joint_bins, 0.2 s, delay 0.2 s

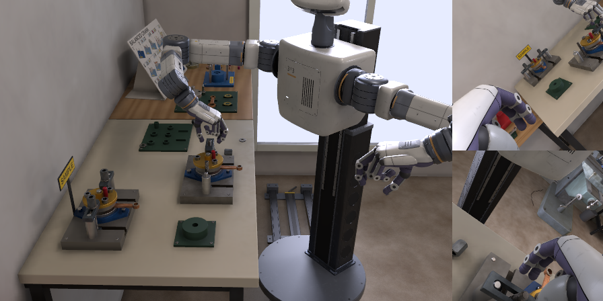R joints 95 43 -94 104 131 -83 -83, 410 -115 122, -2 1 -100, -78 62 2, 41, tips 15 19 125, 24 74 126, 7 75 125, -10 40 66, -21 39 59. L joints 93 95 -70 79 137 -89 -61, 415 528 280, 18 -26 -95, -53 79 -31, 38, tips 15 -20 124, 24 -73 125, 6 -73 125, -10 -40 66, -22 -39 59. Torso joints 644. Camera 1179 1046 842, -51 -71 -48, -81 59 -1

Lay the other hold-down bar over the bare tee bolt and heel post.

128 142 131 140 129 118 121 152 128 128 128 128 128 128 128 128 128 128 128 128 128 128 128 128 128 128 128 128 128 128 101 128 128 128 128 128 128 128 128 128 128 128 128 128 128 128 128
